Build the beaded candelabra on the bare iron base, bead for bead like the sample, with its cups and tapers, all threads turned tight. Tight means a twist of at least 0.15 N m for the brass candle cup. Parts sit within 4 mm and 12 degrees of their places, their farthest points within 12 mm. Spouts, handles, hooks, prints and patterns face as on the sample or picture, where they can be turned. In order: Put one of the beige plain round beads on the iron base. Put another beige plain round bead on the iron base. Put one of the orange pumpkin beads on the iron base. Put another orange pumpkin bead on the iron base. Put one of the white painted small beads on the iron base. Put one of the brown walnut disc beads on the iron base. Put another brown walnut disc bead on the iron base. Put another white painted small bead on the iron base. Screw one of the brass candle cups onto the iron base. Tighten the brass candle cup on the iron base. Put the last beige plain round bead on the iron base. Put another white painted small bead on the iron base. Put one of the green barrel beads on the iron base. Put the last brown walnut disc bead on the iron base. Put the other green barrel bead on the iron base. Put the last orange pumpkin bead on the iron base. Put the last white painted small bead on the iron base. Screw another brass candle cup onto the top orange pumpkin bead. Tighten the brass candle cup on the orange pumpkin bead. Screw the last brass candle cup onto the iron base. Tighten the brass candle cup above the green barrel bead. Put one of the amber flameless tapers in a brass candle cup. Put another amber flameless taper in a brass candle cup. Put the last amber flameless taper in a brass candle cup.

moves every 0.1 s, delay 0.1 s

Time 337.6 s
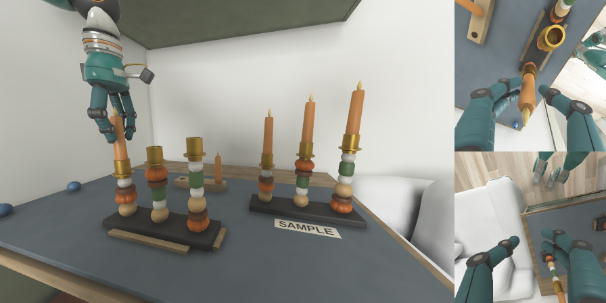C511 R562487267500600500409500541034t500474646i512525647m488525647e600433203 L440505331500600503517503401026t500522645i512479646m488479646e382432286 E546511

L531486505
L531488511
L527495519
L523504530
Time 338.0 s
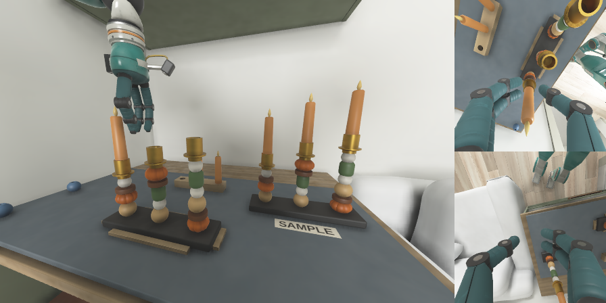C511 R562487267500600500409500541034t500474646i512525647m488525647e600433203 L452500335500600503517503401026t500522645i512479646m488479646e387435300 E546511

L521513540499500500500
L519518545
L519520546
L519519547500500500500
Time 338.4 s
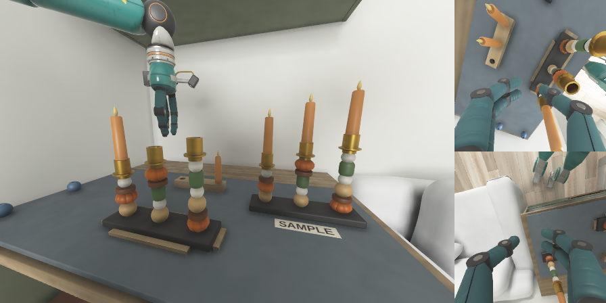C511 R562487267500600500409500541034t500474646i512525647m488525647e600433203 L460506352500600501517501401026t500522645i512479646m488479646e397443317 E546511

L519519546
L518518544500501500500
L516517540
L512512530
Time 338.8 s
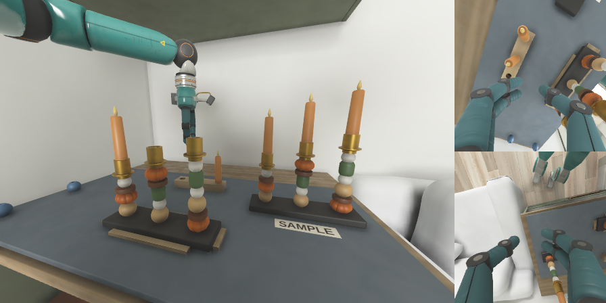C511 R562487267500600500409500541034t500474646i512525647m488525647e600433203 L468514372500600500517500401026t500522645i512479646m488479646e408455330 E546511

L507507519500500500500
L503503509
hold
hold
